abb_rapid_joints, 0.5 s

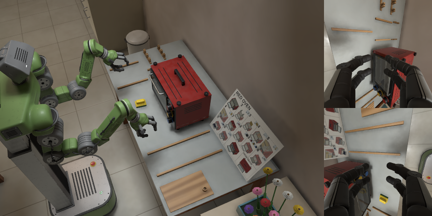R joints 10 -14 94 61 116 158 -76, 533 -259 222, 42 0 -91, -91 0 -42, 40, tips 18 -28 146, 18 28 146, -18 28 146, -18 -28 146. L joints 6 -6 77 85 118 156 -70, 552 231 272, 64 0 -77, 77 0 64, 30, tips 18 23 146, 18 -23 146, -18 -22 147, -18 23 147. Torso joints 573. Base. Camera 317 -1106 1442, 21 60 -77, 92 -38 -5
T_ROB_R: MoveAbsJ [10.0,-13.9,94.2,61.1,115.6,158.1,-75.7], vmax, fine, tool0;
T_ROB_R: g_MoveTo 39.5;
T_ROB_R: Set_thumb [18.2,-27.6,146.4];
T_ROB_R: Set_index [18.4,27.9,146.4];
T_ROB_R: Set_middle [-18.4,27.7,146.3];
T_ROB_R: Set_ring [-18.4,-28.1,146.5];
T_ROB_L: MoveAbsJ [6.3,-6.2,76.8,85.1,117.9,155.8,-69.6], vmax, fine, tool0;
T_ROB_L: g_MoveTo 30.0;
T_ROB_L: Set_thumb [18.3,22.9,146.2];
T_ROB_L: Set_index [18.4,-23.1,146.3];
T_ROB_L: Set_middle [-18.4,-22.5,146.7];
T_ROB_L: Set_ring [-18.4,22.8,146.8];
Set_torso [573.4];
Set_base [0.0,0.0,0.0];

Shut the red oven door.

Stop;
